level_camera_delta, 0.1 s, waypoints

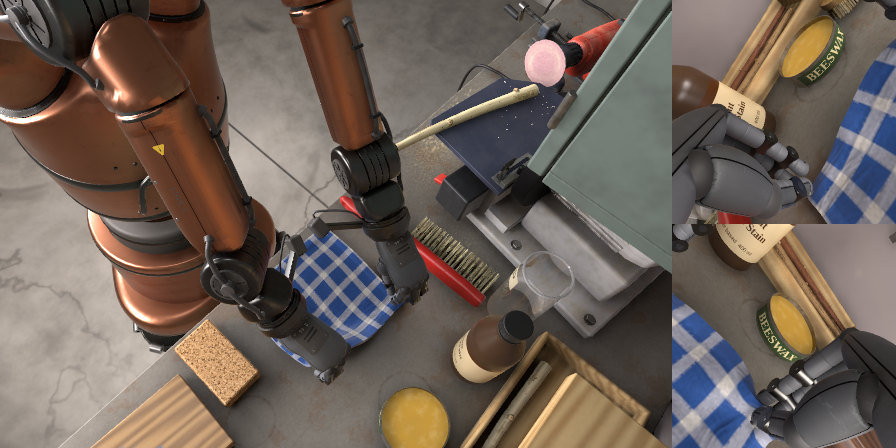R 32 704 167, 10 99 -7, 81 -13 -57, 0, tips 13 26 104, 18 39 104, 3 37 105, -11 38 102. L 129 706 265, 6 99 -9, -56 11 82, 0, tips 12 -32 104, 18 -44 106, 3 -44 105, -11 -45 102. Camera 1630, 5 88 47, 100 -6 0

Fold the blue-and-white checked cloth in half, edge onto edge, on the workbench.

R500500499500500501500t501511497i499493497m501497498r500500500 L502506494505500502531t500515500i499483500m500482500r500484500
